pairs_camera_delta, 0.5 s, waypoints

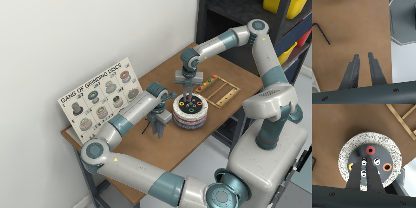R 157 -27 1585, 2 68 73, 99 8 -10, 12. L 8 132 1417, 2 68 73, 72 50 -49, 22. Base. Camera 1275, -2 -68 -73

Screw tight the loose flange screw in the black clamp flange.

R: position x=-1 y=+1 z=+0 rotation rx=+1.7 ry=+47.9 rz=+52.1 grip=-11 | L: position x=+0 y=+0 z=+0 rotation rx=+0.1 ry=+0.0 rz=+0.0 | base forward=+0 left=+0 turn_left=+0.0
